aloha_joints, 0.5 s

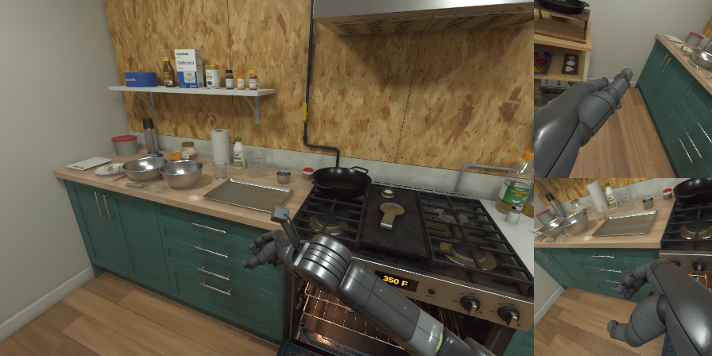R joints 27 46 -19 126 25 -75 104, 515 -236 765, 56 58 -59, 71 -71 -2, 39, tips 14 20 124, 23 74 125, 7 74 125, -10 40 66, -21 39 60. L joints 26 36 -11 129 23 -82 94, 506 228 780, 56 -57 -60, -72 -70 -1, 0, tips 65 -96 80, 23 -81 105, 5 -84 111, -13 -79 106, -32 -68 91. Torso joints 370. Base. Head -28 22. Camera 75 -45 1159, 82 -43 -38, -47 -89 0
[0.446, 0.636, -0.192, 2.249, 0.398, -1.437, 1.636, 0.00, 0.065, -0.096, 0.080, 0.023, -0.081, 0.105, 0.005, -0.084, 0.111, -0.013, -0.079, 0.106, -0.032, -0.068, 0.091, 0.479, 0.801, -0.327, 2.200, 0.444, -1.306, 1.813, 0.41, 0.014, 0.020, 0.124, 0.023, 0.074, 0.125, 0.007, 0.074, 0.125, -0.010, 0.040, 0.066, -0.021, 0.039, 0.060, 0.370, 0.000, 0.000, 0.000, -0.484, 0.391]

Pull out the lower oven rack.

[0.445, 0.636, -0.191, 2.246, 0.399, -1.435, 1.635, 0.00, 0.065, -0.096, 0.080, 0.023, -0.081, 0.105, 0.005, -0.084, 0.111, -0.014, -0.078, 0.106, -0.032, -0.068, 0.091, 0.481, 0.799, -0.329, 2.198, 0.443, -1.308, 1.813, 0.41, 0.014, 0.020, 0.124, 0.023, 0.074, 0.125, 0.007, 0.074, 0.125, -0.010, 0.040, 0.066, -0.021, 0.039, 0.060, 0.370, -0.075, -0.036, -0.092, -0.482, 0.391]
